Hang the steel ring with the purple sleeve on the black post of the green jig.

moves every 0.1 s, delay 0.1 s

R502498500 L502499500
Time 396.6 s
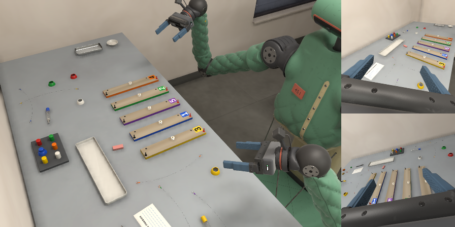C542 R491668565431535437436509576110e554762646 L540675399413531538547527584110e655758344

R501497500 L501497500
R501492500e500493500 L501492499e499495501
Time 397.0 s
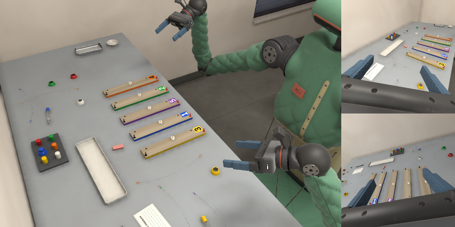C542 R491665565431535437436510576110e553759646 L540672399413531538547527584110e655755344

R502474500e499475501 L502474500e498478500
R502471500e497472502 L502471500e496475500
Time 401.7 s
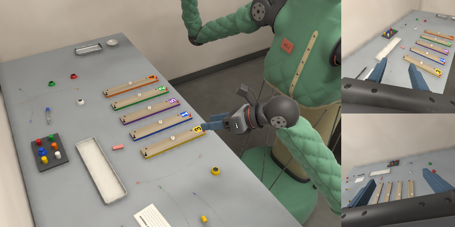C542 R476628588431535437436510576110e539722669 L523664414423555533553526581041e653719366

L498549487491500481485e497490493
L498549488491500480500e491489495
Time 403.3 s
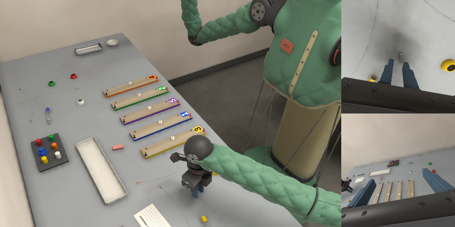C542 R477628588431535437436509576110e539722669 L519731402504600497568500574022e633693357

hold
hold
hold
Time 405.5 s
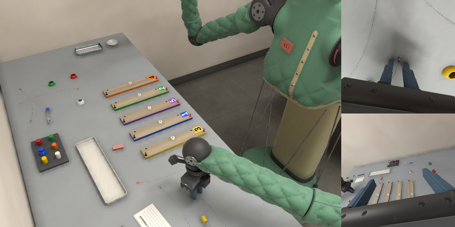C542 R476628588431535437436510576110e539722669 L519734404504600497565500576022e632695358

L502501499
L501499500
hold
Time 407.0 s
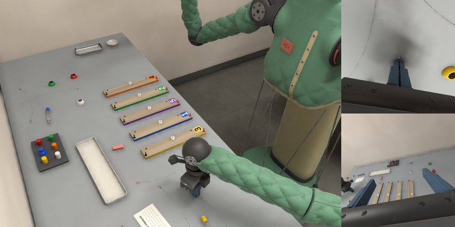C542 R476628588431535437436510576110e539722669 L518734404505600497565500576002e632695358

hold
L502497499
L502493499
L501487500e495492498
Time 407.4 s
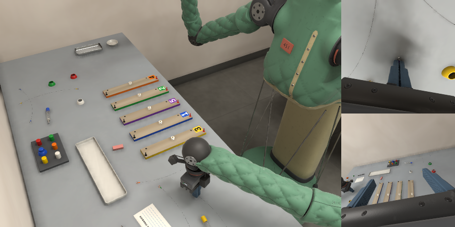C542 R476628588431535437436510576110e539722669 L519734404505600497565500576002e632695358

L501482500e494482495
L501479500e493478494
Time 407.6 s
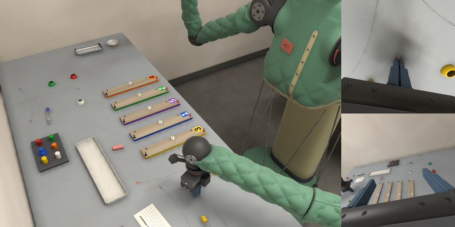C542 R476628588431535437436510576110e539722669 L519731404505600497565499576002e632692357

L501479500e494483496
L501483500
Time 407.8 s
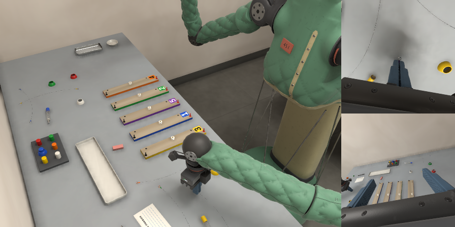C542 R476628588431535437436510576110e539722669 L519727404504600496565500576002e631687356

L501487499
L501493499
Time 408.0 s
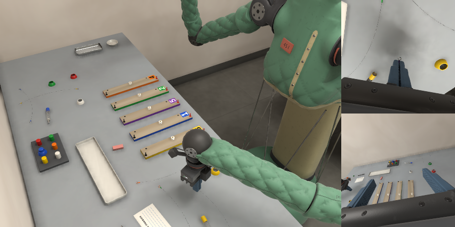C542 R476628588431535437436510576110e539722669 L518724404504600497565500576002e631686355

hold
hold
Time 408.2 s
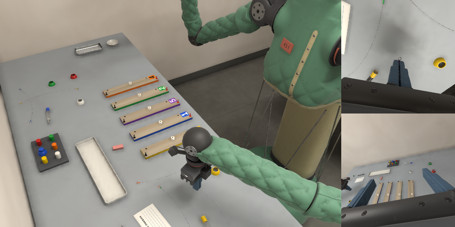C542 R476628588431535437436510576110e539722669 L518723404505600497565500576002e631686355

L501492500e496491498
L501484501e494479495
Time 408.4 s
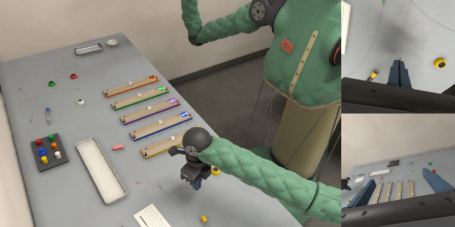C542 R476628588431535437436510576110e539722669 L518723404505600497565499576002e631685355

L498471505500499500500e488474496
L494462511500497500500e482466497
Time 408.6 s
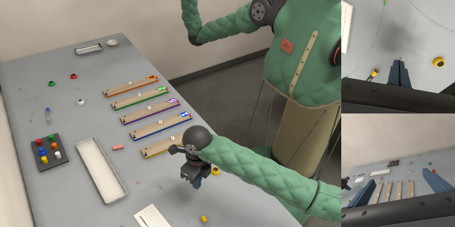C542 R476628588431535437436510576110e539722669 L518719404505600497565500576002e629679354

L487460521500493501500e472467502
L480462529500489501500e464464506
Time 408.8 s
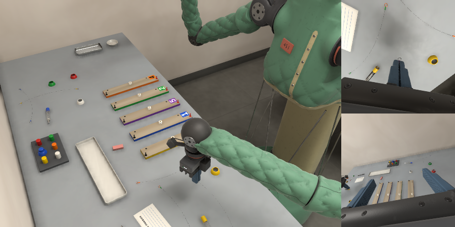C542 R476628588431535437436510576110e539722669 L516711407504600497563500578002e625671353

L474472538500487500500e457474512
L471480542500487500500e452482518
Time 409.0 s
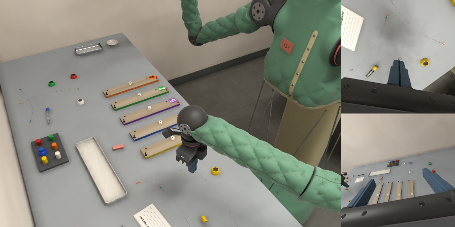C542 R476628588431535437436510576110e539722669 L512704413504600497556500583002e617665355

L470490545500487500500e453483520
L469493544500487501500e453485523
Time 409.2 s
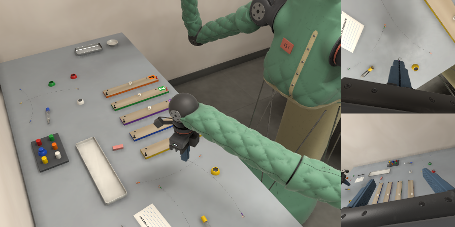C542 R476628588431535437436510576110e539722669 L505702422505600497548500587002e607662359

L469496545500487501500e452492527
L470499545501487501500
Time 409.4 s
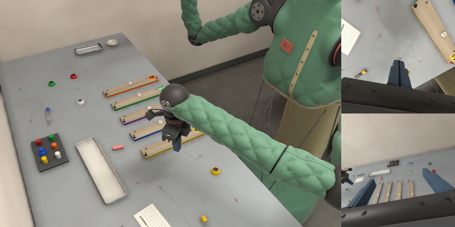C542 R476628588431535437436510576110e539722669 L499701432505600497540501592002e598659364

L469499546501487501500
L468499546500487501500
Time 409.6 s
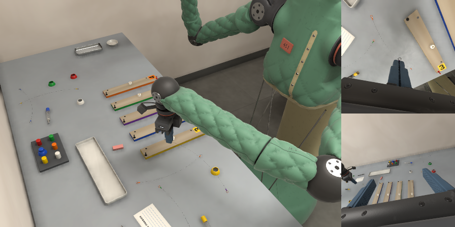C542 R476628588431535437436510576110e539722669 L492701441505600498531500595002e590660370

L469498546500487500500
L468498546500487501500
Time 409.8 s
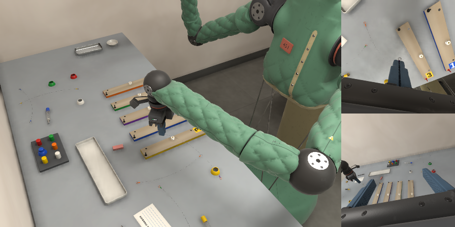C542 R476628588431535437436510576110e539722669 L486701451505600498522500598002e581660377

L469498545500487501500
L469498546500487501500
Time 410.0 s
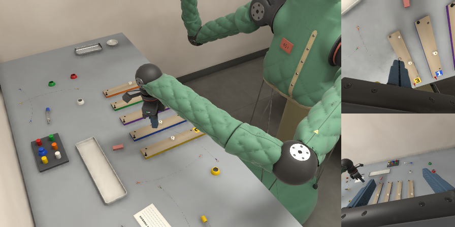C542 R476628588431535437436510576110e539722669 L479701460505600499513500599002e573660385

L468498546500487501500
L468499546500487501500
